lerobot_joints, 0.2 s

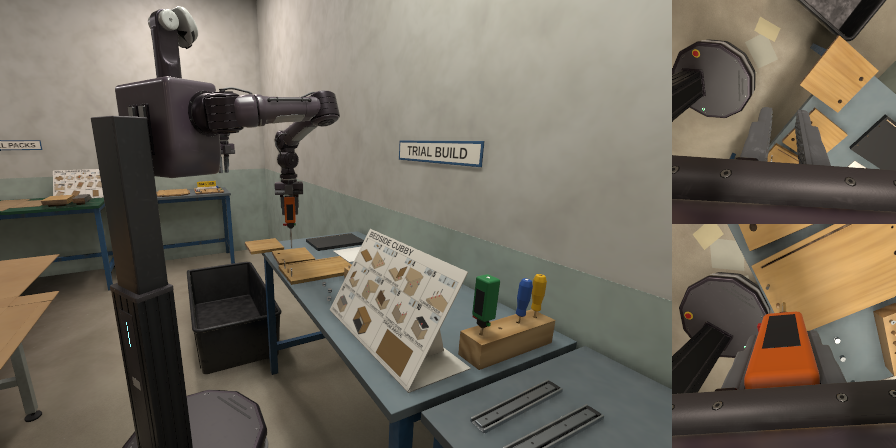R joints 96 32 -112 105 -71 0 123, 441 -119 267, 0 -1 -100, 64 -77 1, 42. L joints 125 58 -120 111 -84 16 49, 447 290 413, 0 0 -100, 100 0 0, 22. Torso joints 926. Base. Camera -574 -1045 556, 80 55 -24, 57 -82 0
{"right_j1.pos": 96.4, "right_j2.pos": 31.8, "right_j3.pos": -112.3, "right_j4.pos": 105.2, "right_j5.pos": -70.5, "right_j6.pos": -0.1, "right_j7.pos": 122.7, "right_grip.pos": 38, "left_j1.pos": 125.0, "left_j2.pos": 58.1, "left_j3.pos": -120.0, "left_j4.pos": 110.9, "left_j5.pos": -84.1, "left_j6.pos": 16.4, "left_j7.pos": 48.8, "left_grip.pos": 20, "t1.pos": 925.8, "forward.pos": 0.0, "left.pos": 0.0, "turn_left.pos": 0.0}

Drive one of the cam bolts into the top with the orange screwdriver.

{"right_j1.pos": 93.5, "right_j2.pos": 27.0, "right_j3.pos": -112.1, "right_j4.pos": 103.1, "right_j5.pos": -69.0, "right_j6.pos": -1.8, "right_j7.pos": 121.5, "right_grip.pos": 29, "left_j1.pos": 124.8, "left_j2.pos": 58.0, "left_j3.pos": -120.1, "left_j4.pos": 111.0, "left_j5.pos": -83.8, "left_j6.pos": 16.1, "left_j7.pos": 49.0, "left_grip.pos": 20, "t1.pos": 927.8, "forward.pos": 0.1, "left.pos": 0.0, "turn_left.pos": 0.0}
